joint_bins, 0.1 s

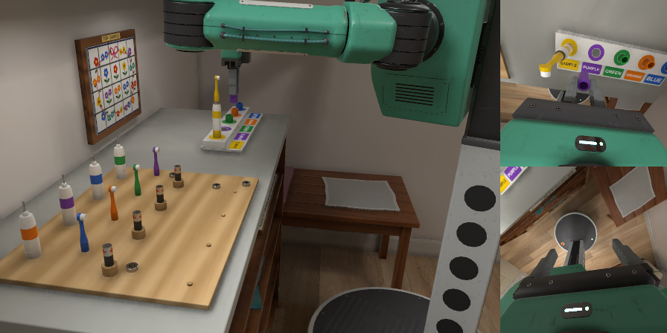R joints 117 45 -75 138 -52 98 -82, 302 -158 336, 0 0 -100, 0 -100 0, 110. L joints 93 36 -91 108 93 -91 94, 541 124 159, -1 1 -100, 38 -93 -1, 23. Torso joints 647. Base. Camera -154 1152 426, 49 -79 -38, -85 -53 2

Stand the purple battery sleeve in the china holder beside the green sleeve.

128 128 128 128 128 128 128 255 127 123 124 120 126 132 124 39 127 128 128 128
